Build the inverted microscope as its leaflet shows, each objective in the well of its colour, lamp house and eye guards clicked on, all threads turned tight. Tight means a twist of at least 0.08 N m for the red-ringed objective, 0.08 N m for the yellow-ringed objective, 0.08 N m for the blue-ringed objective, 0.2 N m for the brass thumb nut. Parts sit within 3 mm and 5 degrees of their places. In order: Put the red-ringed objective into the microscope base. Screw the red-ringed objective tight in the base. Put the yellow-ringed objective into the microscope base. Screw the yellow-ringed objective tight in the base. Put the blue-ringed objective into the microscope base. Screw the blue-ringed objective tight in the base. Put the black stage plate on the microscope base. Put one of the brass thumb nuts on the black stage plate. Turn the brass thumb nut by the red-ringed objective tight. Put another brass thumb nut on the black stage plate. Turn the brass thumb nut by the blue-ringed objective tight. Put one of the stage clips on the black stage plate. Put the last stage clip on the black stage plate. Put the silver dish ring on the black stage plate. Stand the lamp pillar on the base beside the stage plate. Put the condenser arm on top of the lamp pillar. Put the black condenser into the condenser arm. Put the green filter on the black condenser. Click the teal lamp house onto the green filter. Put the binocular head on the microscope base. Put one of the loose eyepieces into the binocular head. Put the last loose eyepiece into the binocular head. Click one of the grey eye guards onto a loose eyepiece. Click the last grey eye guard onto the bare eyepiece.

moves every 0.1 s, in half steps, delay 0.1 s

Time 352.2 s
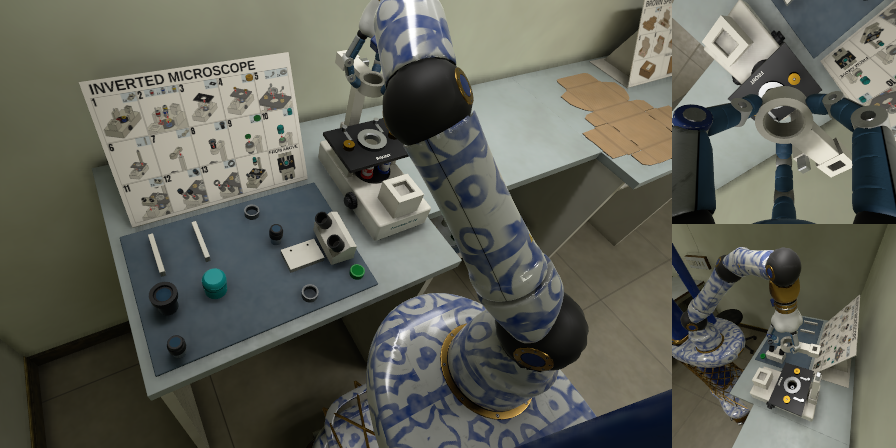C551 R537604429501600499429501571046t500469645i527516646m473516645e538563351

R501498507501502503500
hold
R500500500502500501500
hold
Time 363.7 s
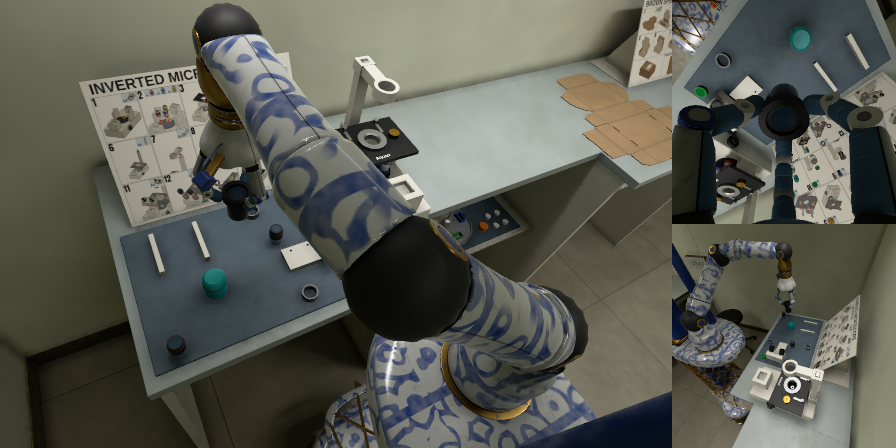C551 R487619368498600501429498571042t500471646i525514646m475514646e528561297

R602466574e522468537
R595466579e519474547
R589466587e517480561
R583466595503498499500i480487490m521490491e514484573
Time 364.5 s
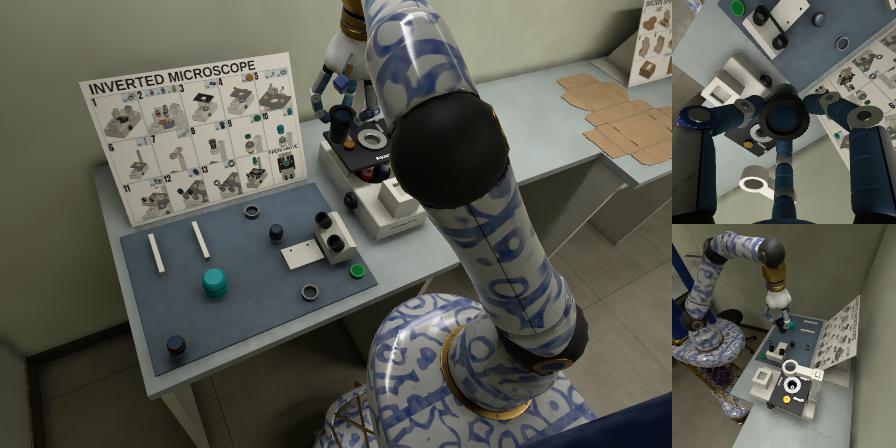C551 R526604407499600502429498570041t500471646i525514646m475515646e536554328

R568466604e528516607
R568468604e540524610
R564472597504500502500e547528605
R555480584i479488490m519489491
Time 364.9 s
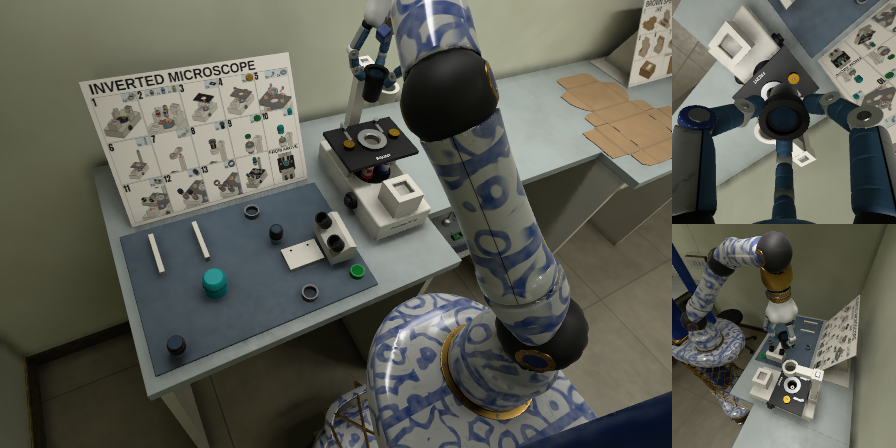C551 R541597429499600502429498570041t500471646i525514646m475515646e545559353

R536500555
R519518529
R506514512
R501504503
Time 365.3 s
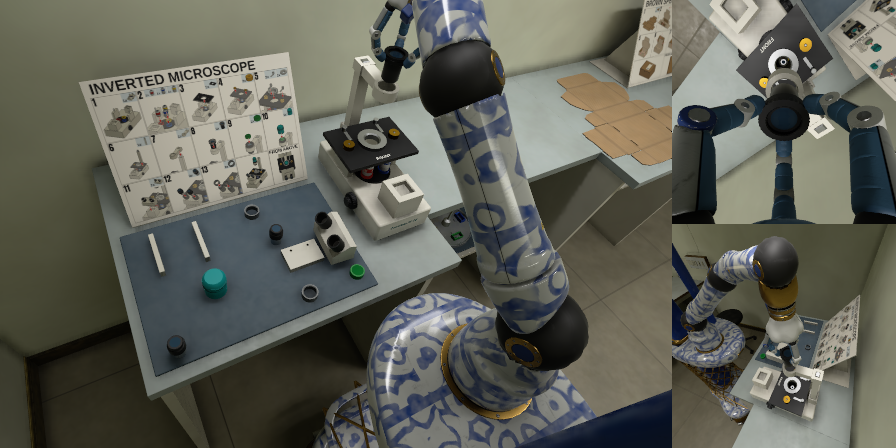C551 R548598440499600502429497570041t500471646i525514646m475514646e550562362

hold
hold
hold
hold
R500506500
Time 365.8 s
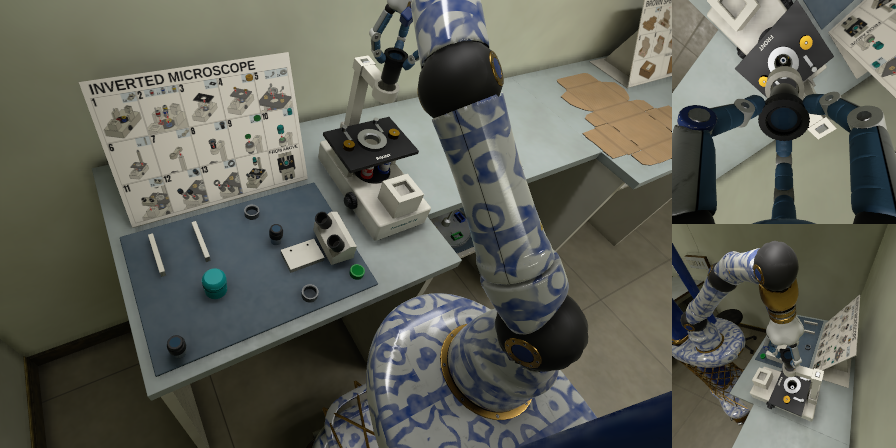C551 R548598440499600503429497570041t500471646i525514646m475514646e549562361

R497512501
R497514501499500502500
R500516500
R502522501
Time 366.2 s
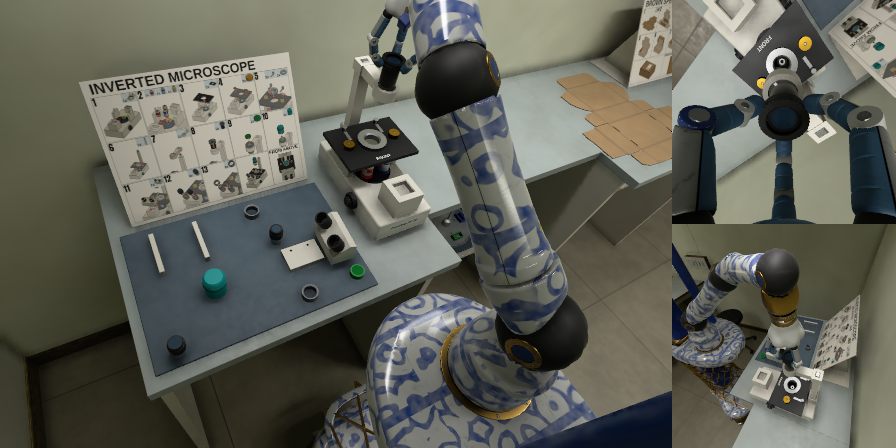C551 R547601440498600502429497570041t500471646i525514646m475514646e548563361

R500526500
R500528500
R500528500
R500530500
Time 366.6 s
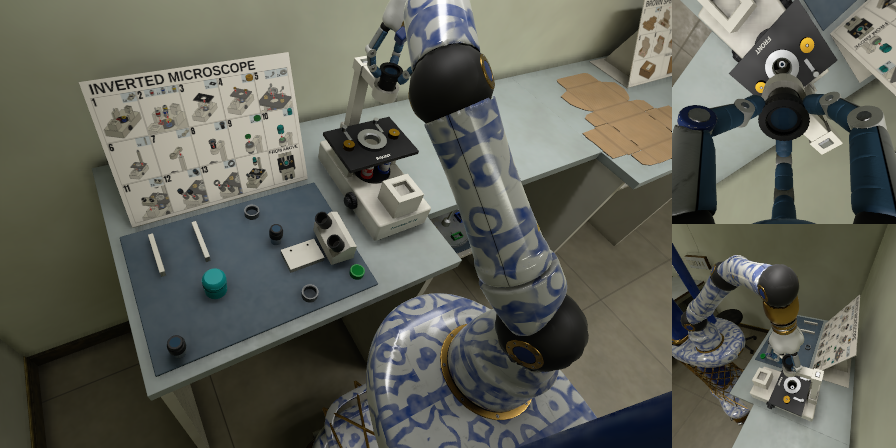C551 R547608441498600502429497570041t500471646i525514646m475514646e546563360

R500528500e485508495
R500518500
R500508500
hold
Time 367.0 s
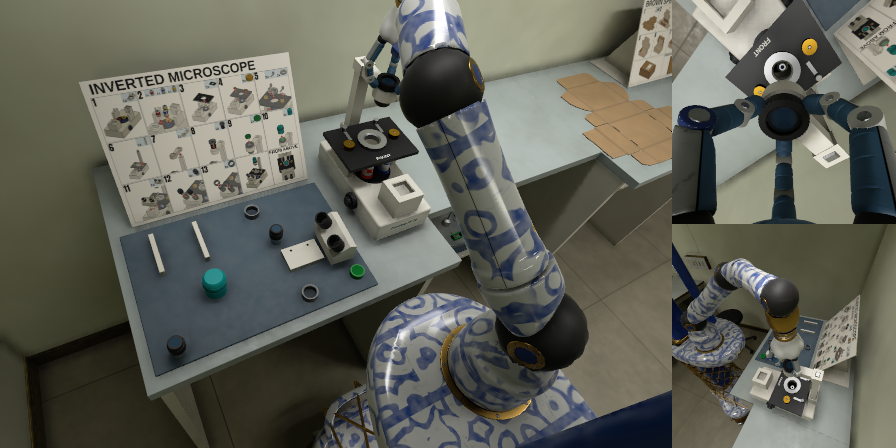C551 R547612441498600503429497570041t500471646i525514646m475514646e544564359

hold
Rt500512495i484491493m515491494
Rt500504498i494497498m505497498
Rt500499500i501500500m499500500
Rt500499500i501501500m499501500
Rt500498500i502501500m499501500
Rt500498500i502501500m499501500
Rt500497500i503501500m497502500
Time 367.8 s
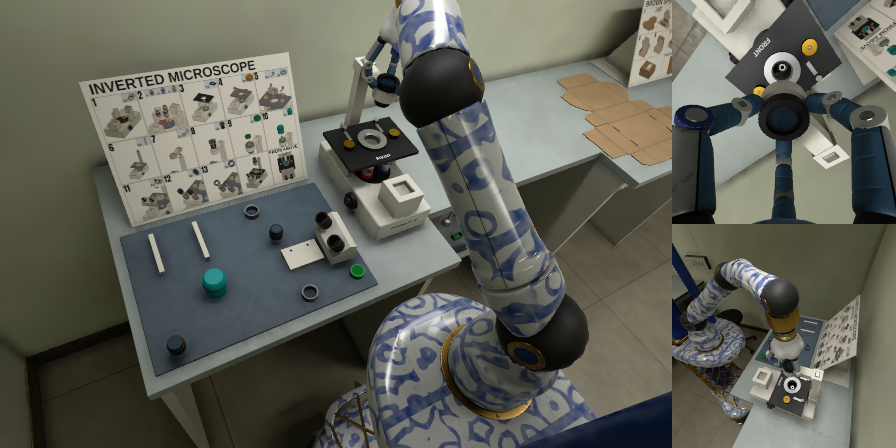C551 R547612441498600503429497570049t500468646i528516647m472516646e544564359

Ri502501500
Rt500498500i502501500
Rt500498500i501501500
Ri501501500m499501500
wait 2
R500498500
hold
R500498500
R500494500
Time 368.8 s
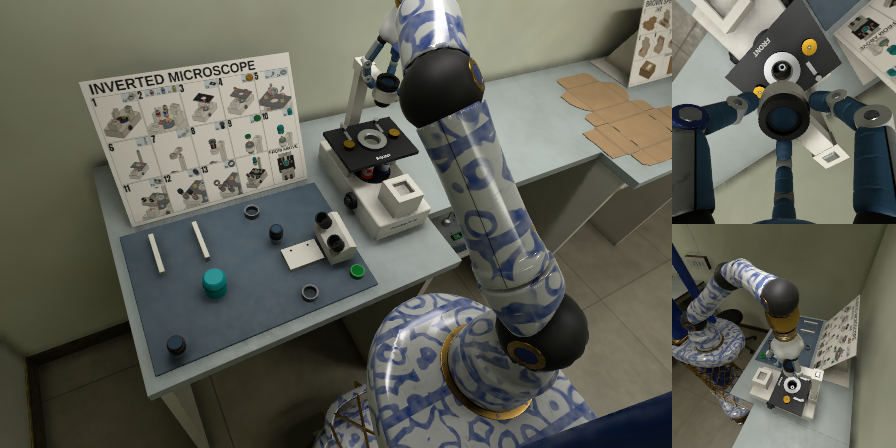C551 R547612441498600503429497570054t500465646i531517647m470518646e544564359

R500474500
R500452491500502500500
R498450454
R493458412500504500500e480452413
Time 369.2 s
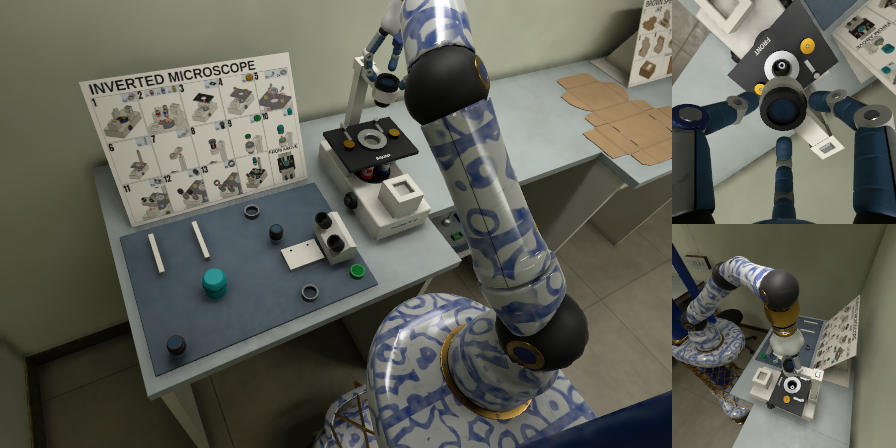C551 R547605439498600503429497571054t500465646i531517647m470518646e545560355

R490474387e475450386
R490492378498504499500e483452374
R491498376496506498500e495458373
R491500376497506496500e502468377
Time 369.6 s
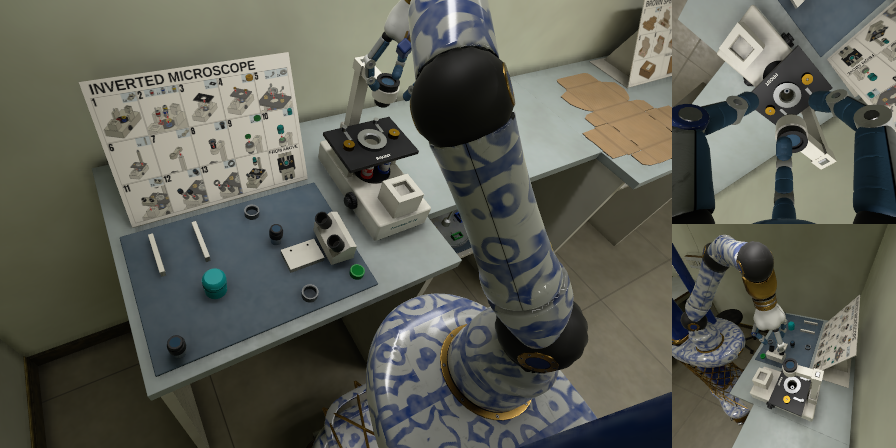C551 R545601414497600503432496573054t500465646i531517647m470518646e541549328

R489500375497506496500e504480377
R489504375496508498500e502496381
R491514376496508498500e493512386
R491530385495506497500e487526394
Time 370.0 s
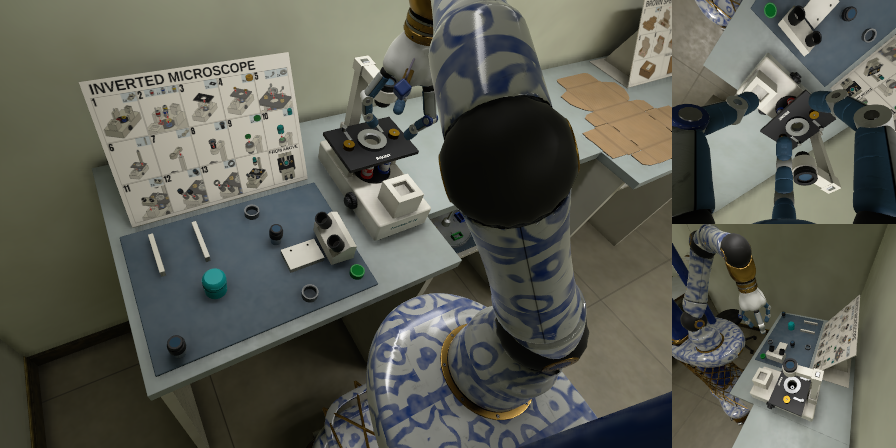C551 R542601387498600503436496577054t500465646i531517647m470518646e541548301

R494564411496506498500
R496596443496508498500
R499614470496508498500
R500620491498506499500e471522500
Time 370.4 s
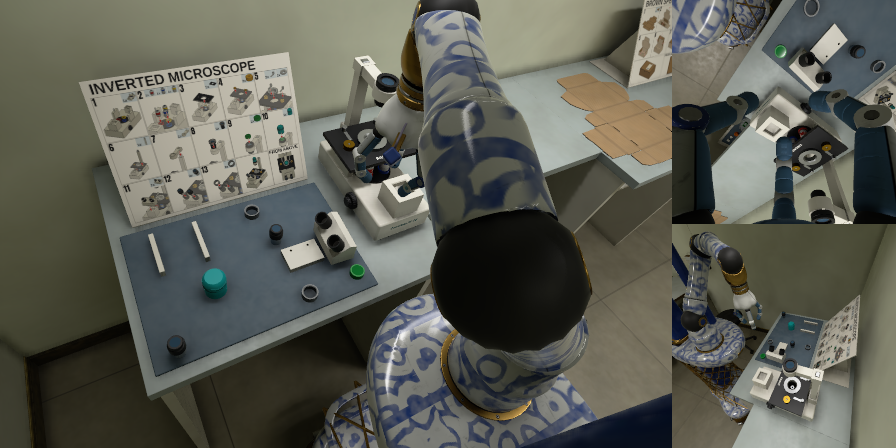C551 R541615371499600502439498579054t500465646i531517647m470518646e538553288

R501622498498506499500e468520516
R500622500498506499500e470520525
R500620500500506500500e467522531
R500616500500504500500e465524536
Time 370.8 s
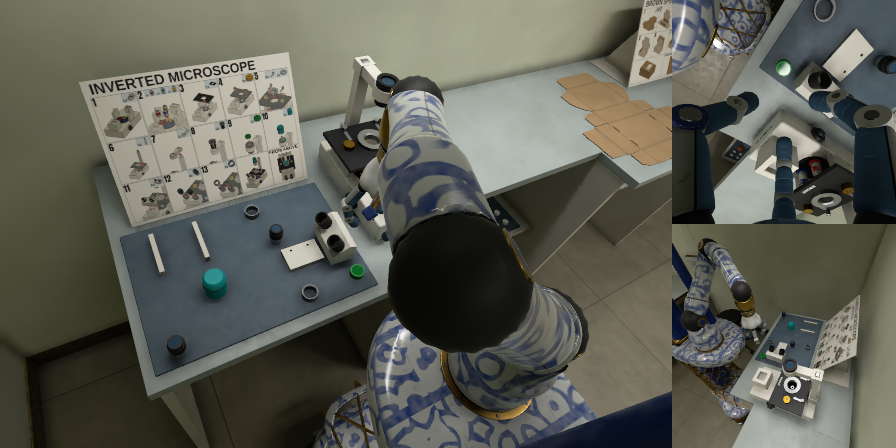C551 R541642369500600500443500582054t500465646i531517647m470518646e532558291

R500608500500504500500e466524539
R500594500e468526538
R500570500502502501500
R502548501
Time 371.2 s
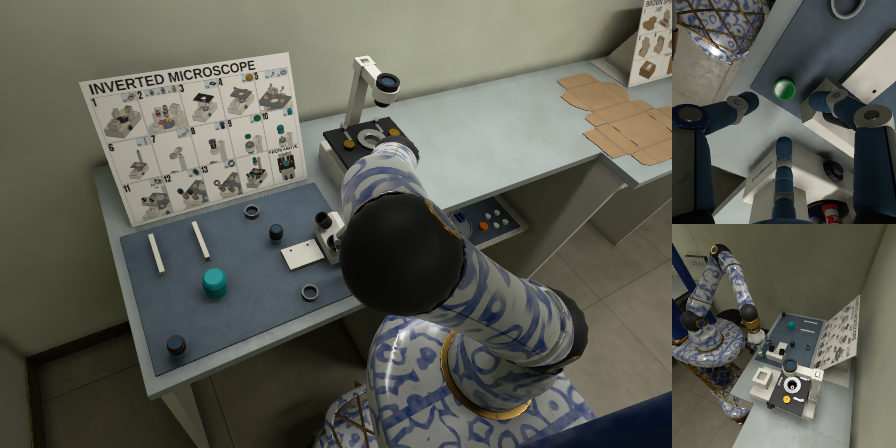C551 R541669369500600499446501584054t500465646i531517647m470518646e523565302

R502526501
hold
hold
hold
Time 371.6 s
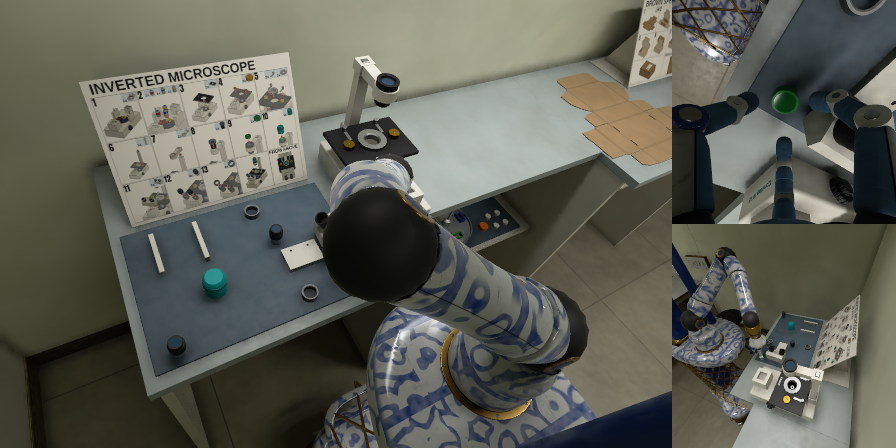C551 R541673369500600500446500584054t500465646i531517647m470518646e522566304

R498508499500494500500
R498518499500488500500
R498520499500486500500
R498518499500486500500
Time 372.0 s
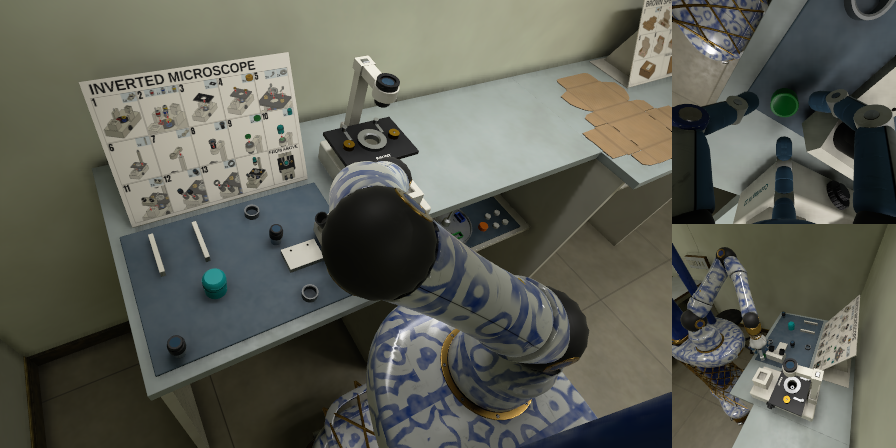C551 R541675369500600500442500582054t500465646i531517647m470518646e521567305

R498516499
R498512499
R500510500
R500510500
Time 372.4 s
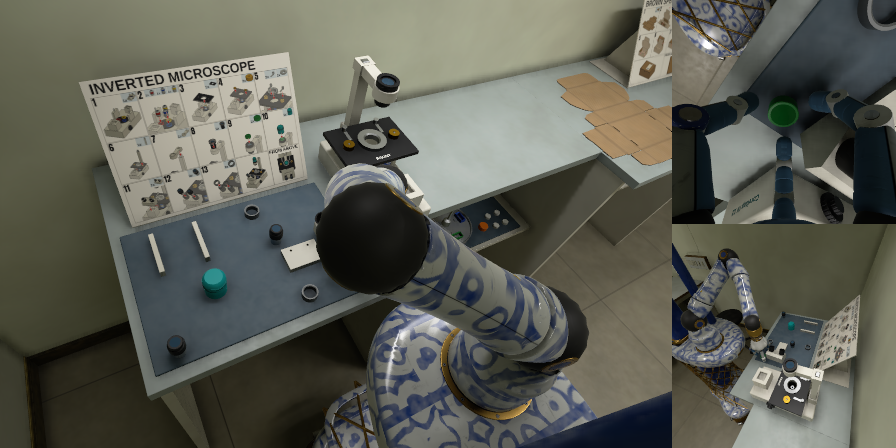C551 R540679369500600500437500578054t500465646i531517647m470518646e520568307

Re495508502
hold
hold
R502500501
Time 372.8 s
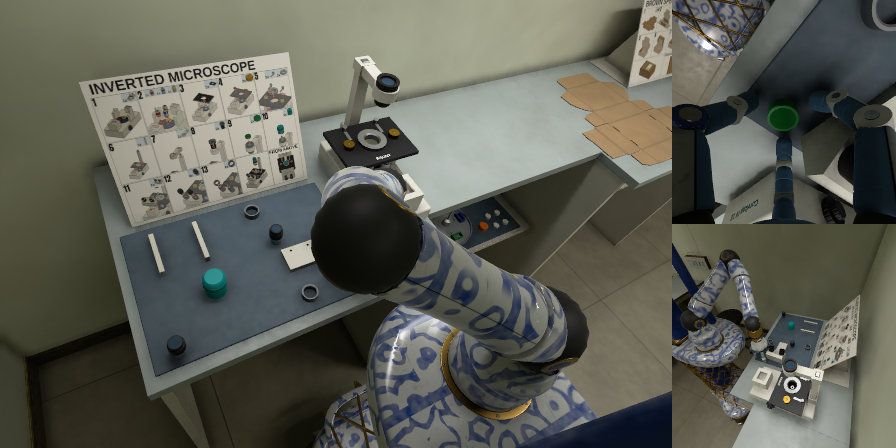C551 R540680369500600500437500578054t500465646i531517647m470518646e519569307

Rt500502500i497499500m502499500
Rt500507500i493496500m507496500
Rt500511500i490494500m510494500
Rt500511500i490494500m510494500
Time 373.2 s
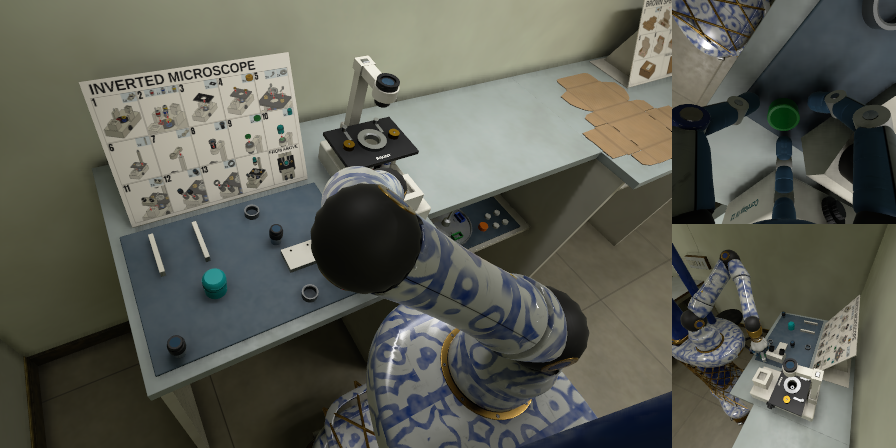C551 R540681369500600500437500578047t500469646i527516647m473516646e519569307

Rt500511500i489494500m510494500
Rt500501500i497499499m502499499
Rt500503499i494497497m506497498
Rt500507497i490494494m510494495
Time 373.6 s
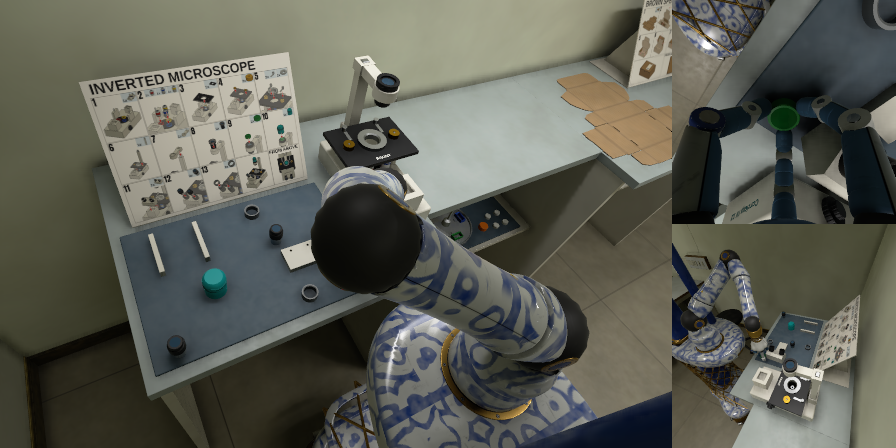C551 R540680369500600500437500578030t500477647i519511647m480512647e519569307

Rt500509496i488493494m512493494
Ri489494495m511494495
R500498500
R500494500
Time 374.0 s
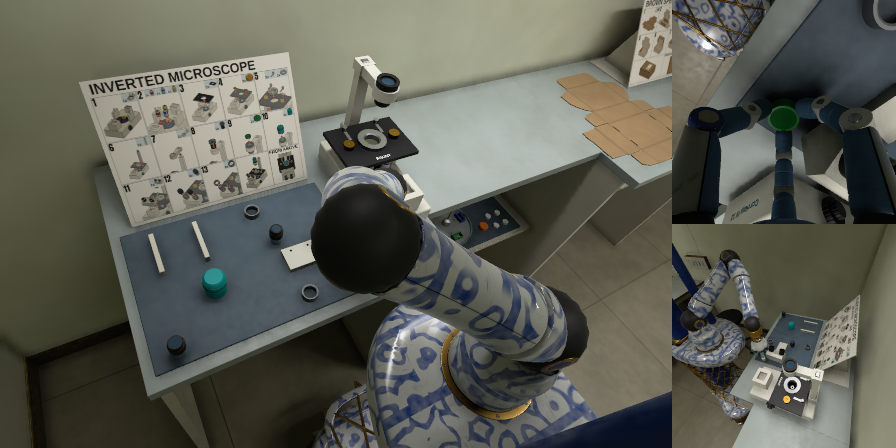C551 R540680369500600500437500578027t500478646i518510646m481511646e519569307

R500488500
R500466500
R500440500e526472470
R500410500e535464455
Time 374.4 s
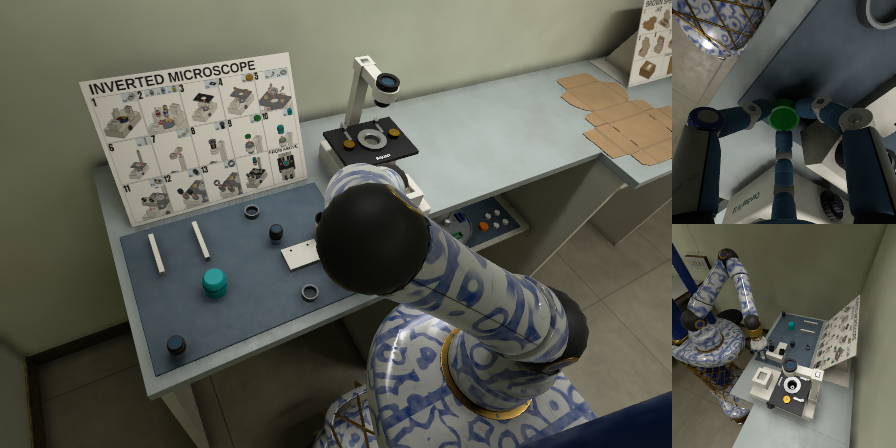C551 R540675369500600500437500578027t500478645i518510646m481511646e523565303

R500388500500498500500e543460447
R500376500e543466447
R504374502500500500500e540474455
R515376505e535476468
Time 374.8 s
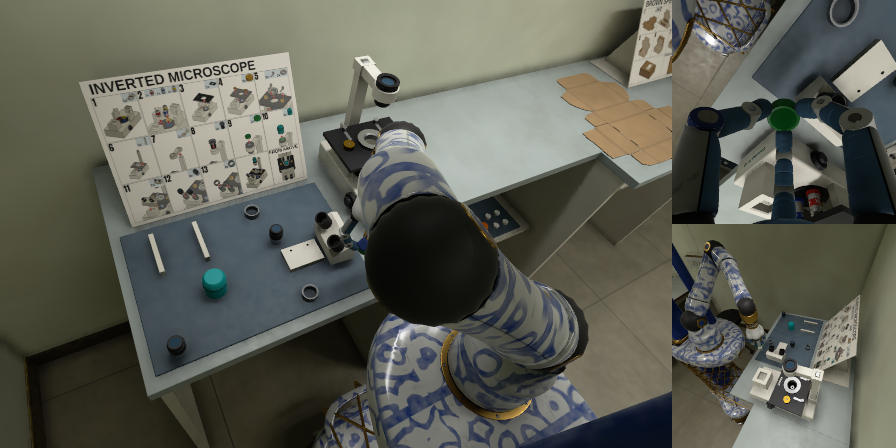C551 R540650369499600501437499578027t500478645i518510646m481511646e533557292

R530380512500500500500e531476486
R550390524e529472509
R566404538
R556420567
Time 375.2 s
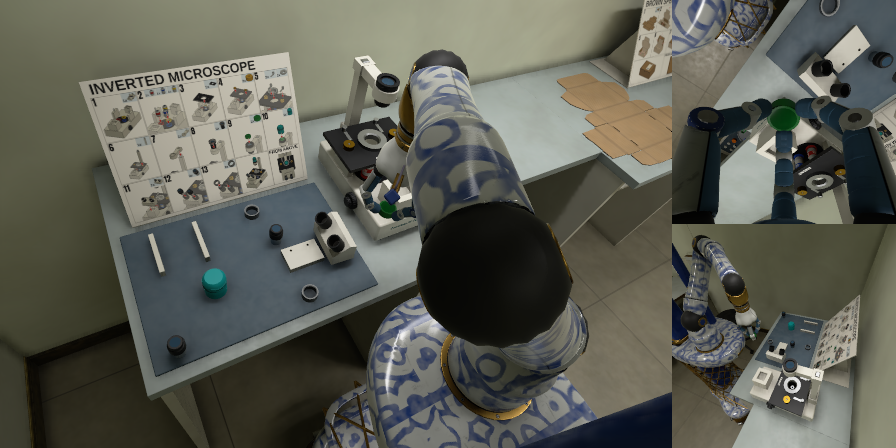C551 R549624373499600501437498578027t500478645i518510646m481511646e540551293

R534434596501500498500
R510450613503500499500
R491462620e511492612
R481468622e497512616
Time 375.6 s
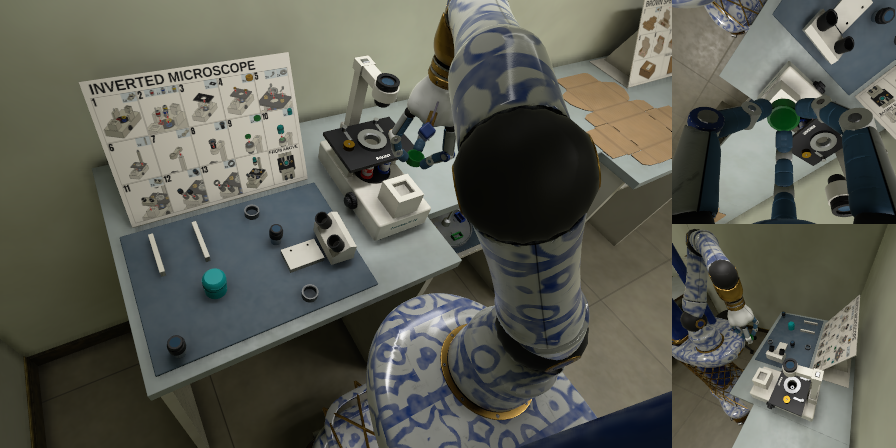C551 R555611394499600501437499578027t500478645i518510646m481511646e544546316

R478470625504500502500e492526618
R478470625e493538621
R479470623e503546623
R480478615e514550618
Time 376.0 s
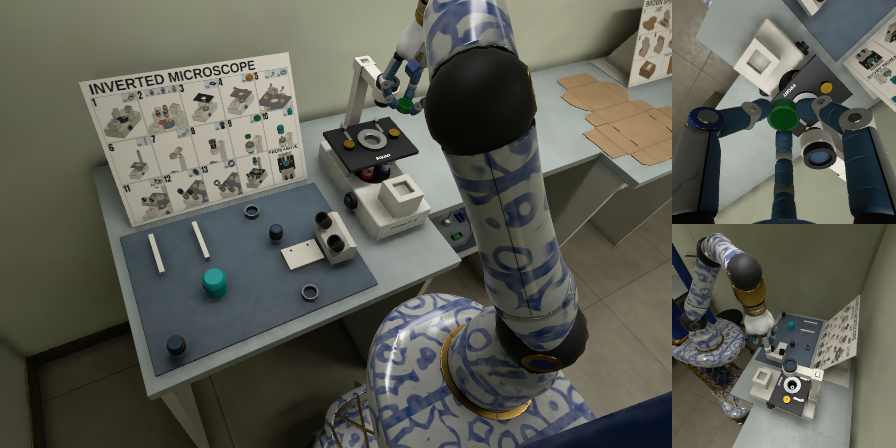C551 R550604421500600502437499578027t500478645i518510646m481511646e544554343

R484488599e523550604
R488508565503498504500e518538569
R494522535e505522531
R496516513
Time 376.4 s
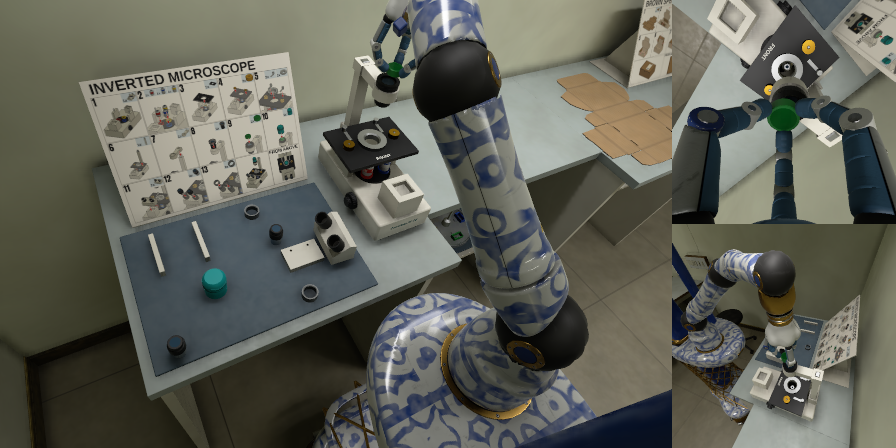C551 R548603439499600502437498577027t500478645i518510646m481511646e547562360

R498506504
hold
R500500500
hold
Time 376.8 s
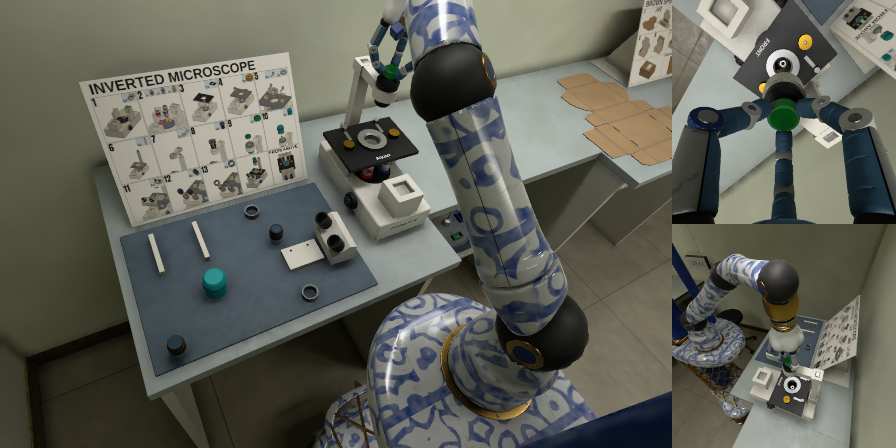C551 R547604440498600503436497577027t500478645i518510646m481511646e547562360

hold
R499506502
R499512502499500497500
R499512502i490494496m510493495
R500510500
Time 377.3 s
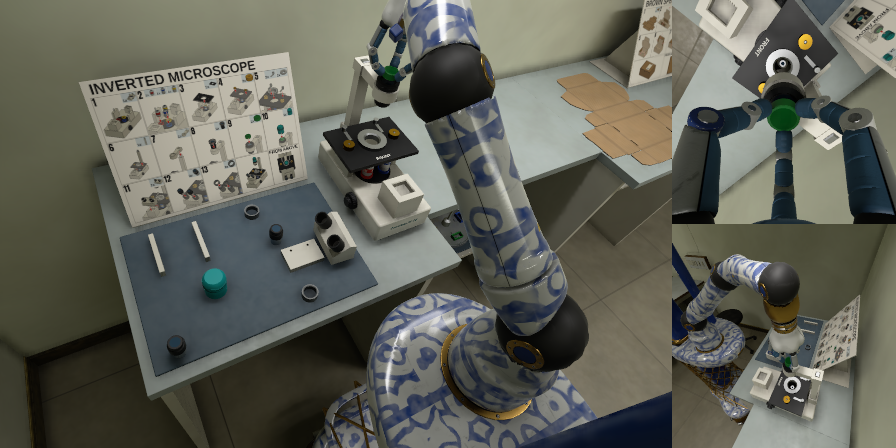C551 R547606441500600502436498577027t500478645i518510646m481511646e546563360

R501510498
R500510500
hold
R500502500
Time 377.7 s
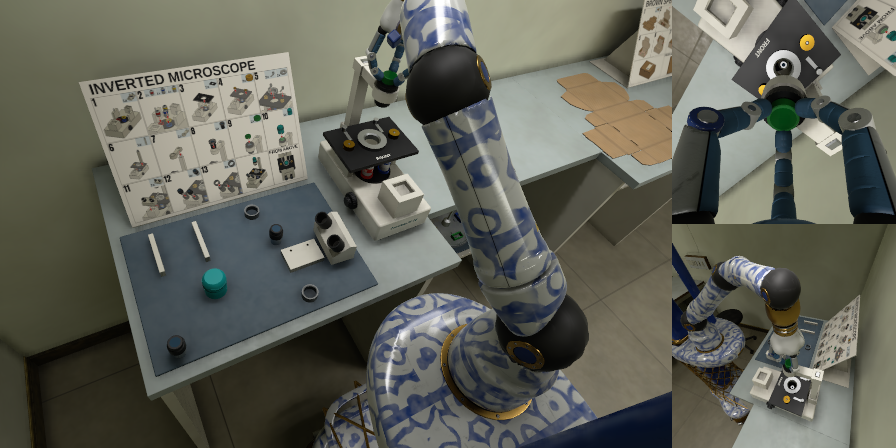C551 R547608441500600502436498577027t500478646i518510646m481510646e545563360

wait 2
Rt500504498i495497498m505497498
Rt500499500i500499500m501500500
R500500500i501500500m499501500
Rt500499500i502501500m498501500
Rt500498500i502502500m498501500
Rt500497500i503502500m497501500
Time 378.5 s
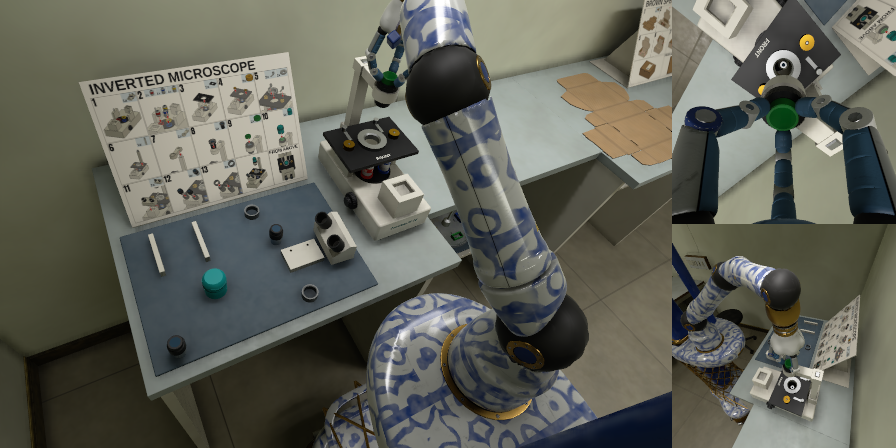C551 R547608441499600502436498577030t500476646i520510646m480511646e545563360

Rt500491500i510506500m491505500
Rt500490501i514509501m487508501
Ri514509501
Ri506504500m495504500
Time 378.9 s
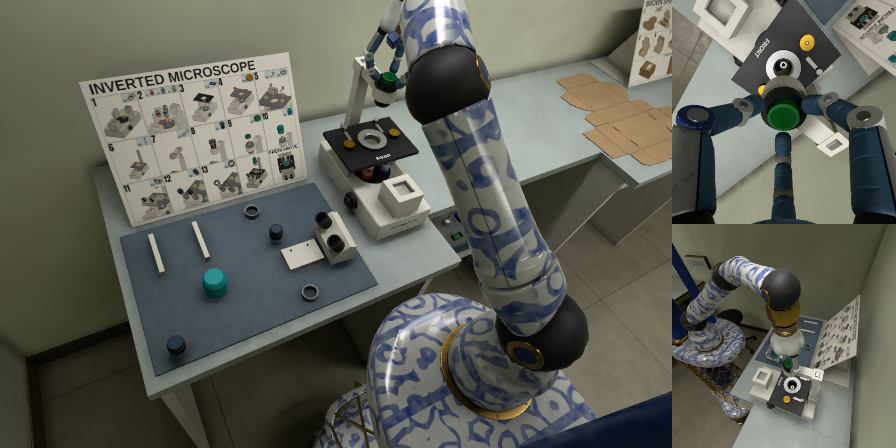C551 R547608441500600502436498577051t500467646i529516646m471516646e545563360

Ri500501500m500501500
Rt500499500i497499500
hold
Ri499499500
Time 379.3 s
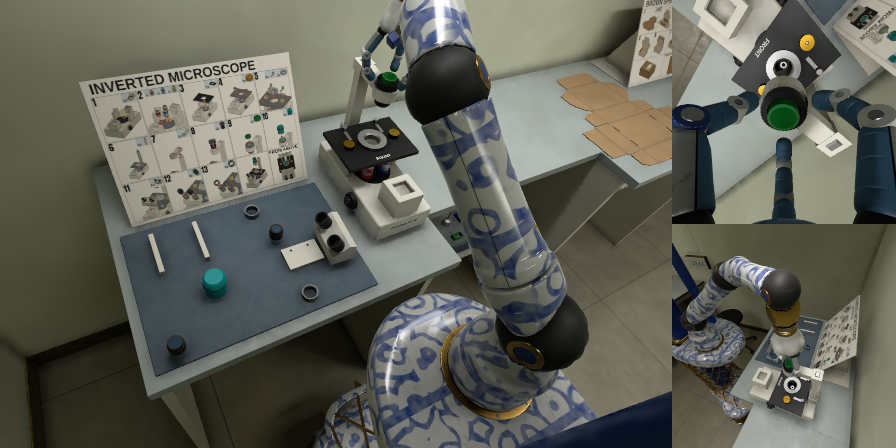C551 R547608441500600502436498577057t500465647i532519646m468518646e545563360

R500498500
hold
R500498500
hold
R500484500
R501460498
R486446482
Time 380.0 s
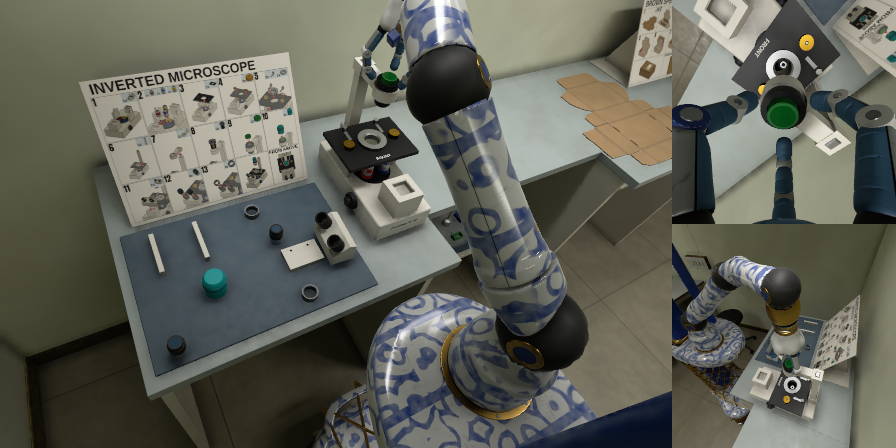C551 R547607441500600502436498577056t500464647i531518646m469518646e546563360

R460442454
R435454428e472474438
R420478413e459476418
R416494406e461478410
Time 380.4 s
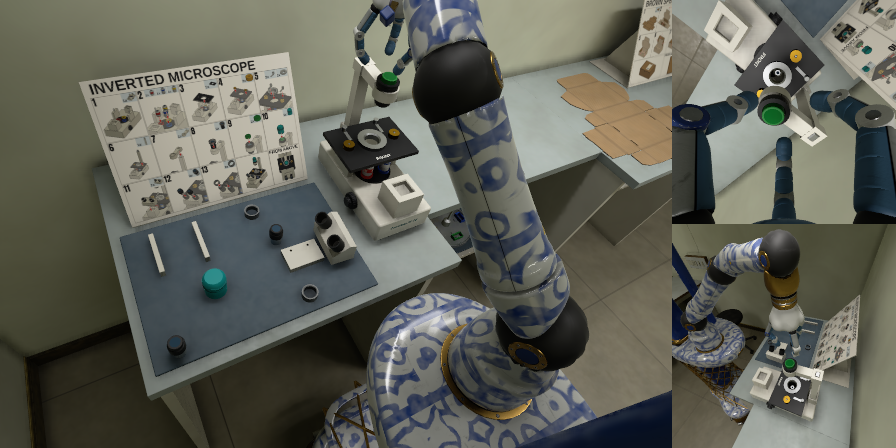C551 R536595429499600503436497577056t500464647i531518646m469518646e542557347

R416498406e468482414
R416500406e474486421
R414500407497500501500e478490425
R415500408e482496431
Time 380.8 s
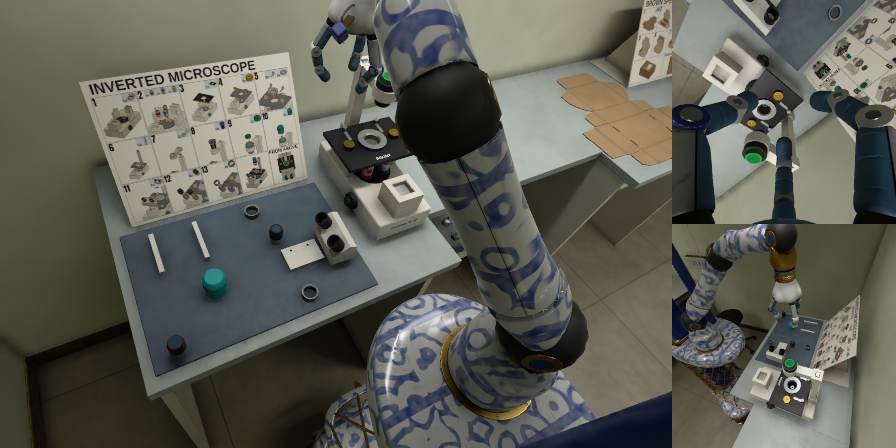C551 R517595408499600503437497577056t500464647i531518646m469518646e536554328

R416500406
R416500406496502498500
R416500406
R415500408e483512452
